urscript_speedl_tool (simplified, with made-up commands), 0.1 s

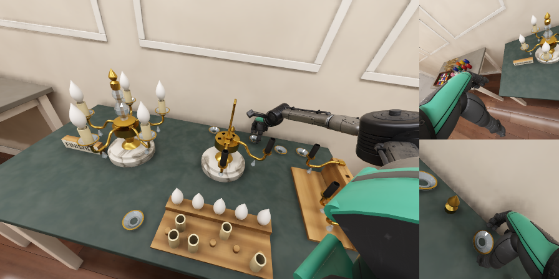R 273 486 657, -1 100 1, 1 -1 100, 64, tips 15 8 124, 24 87 125, 6 87 125, -10 40 66, -22 39 60. L -533 52 113, 0 100 0, 38 0 -93, 96, tips 15 12 123, 21 -106 124, 4 -106 125, -13 -107 122, -28 -104 102. Base. Head -34 32. Camera 517, 6 63 78, 100 -9 0

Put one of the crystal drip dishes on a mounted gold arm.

right: speedl(in_tool([0.000, 0.002, 0.035, 0.00, 0.00, 0.00]), a=5)
right: rq_move(85)
right: set_thumb([0.000, 0.000, 0.000])
right: set_index([0.000, 0.000, 0.000])
right: set_middle([0.000, 0.000, 0.000])
right: set_ring([0.000, 0.000, 0.000])
right: set_little([0.000, 0.000, 0.000])
left: speedl(in_tool([0.000, 0.000, 0.000, 0.00, 0.00, 0.00]), a=5)
left: rq_move(0)
left: set_thumb([0.000, 0.000, 0.000])
left: set_index([0.000, 0.000, 0.000])
left: set_middle([0.000, 0.000, 0.000])
left: set_ring([0.000, 0.000, 0.000])
left: set_little([0.000, 0.000, 0.000])
set_base([0.000, 0.000, 0.00])
set_head([0.00, 0.00])
